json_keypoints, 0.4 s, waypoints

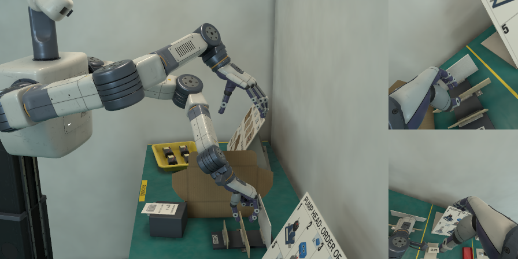R 624 23 472, 0 0 -100, 100 0 0, 96, tips 15 -12 123, 21 106 124, 4 106 125, -13 107 122, -28 104 102. L 622 115 93, 0 -1 -100, -96 -29 0, 26, tips 15 -27 124, 24 -68 125, 6 -67 125, -10 -40 66, -21 -39 60. Base. Camera 826 -1271 846, -24 92 -31, 97 25 -2
{"right": {"points": [624.2, 23.2, 592.0, 566.4, 23.4, 471.9, 682.4, 23.2, 472.1], "thumb": [15.0, -12.0, 123.1], "index": [21.1, 105.6, 124.2], "middle": [4.0, 106.3, 125.3], "ring": [-12.5, 106.7, 121.6], "little": [-28.1, 104.4, 102.2]}, "left": {"points": [622.0, 115.3, 213.4, 599.7, 108.1, 93.5, 643.6, 121.2, 93.3], "thumb": [14.5, -26.6, 124.5], "index": [23.6, -67.6, 125.2], "middle": [6.2, -67.3, 125.4], "ring": [-9.8, -39.9, 66.3], "little": [-21.5, -38.8, 59.8]}, "base": [0.0, 0.0, 0.000]}

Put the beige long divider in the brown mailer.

{"right": {"points": [624.4, 22.9, 591.8, 566.6, 23.1, 471.8, 682.6, 22.9, 471.9]}, "left": {"points": [621.9, 111.7, 186.0, 605.4, 107.1, 66.0, 639.0, 116.8, 66.1], "thumb": [14.5, -32.6, 124.5], "index": [23.6, -63.6, 125.2], "middle": [6.2, -62.3, 125.4], "ring": [-9.9, -40.0, 65.6], "little": [-21.0, -39.0, 59.2]}, "base": [0.0, 0.1, 0.001]}
